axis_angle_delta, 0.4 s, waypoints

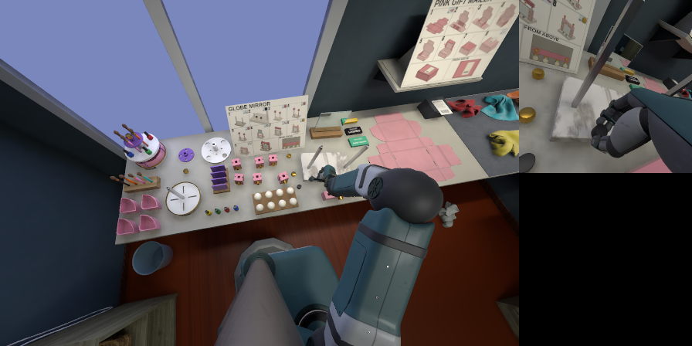R 313 500 86, -11 9 -99, 64 77 0, 17, tips 16 31 124, 24 63 125, 6 63 125. Base. Head 80 67. Camera -50 231 913, 7 38 -92, 99 -17 0

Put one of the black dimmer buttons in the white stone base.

position: 3.1 2.0 -1.1; rotation: -0.09 0.00 -1.00 1.4; gripper: 0.2; thumb: 0.1 1.2 -0.4; index: -0.1 -0.5 -0.2; middle: 0.0 -0.6 -0.2
head: -0.1 0.0
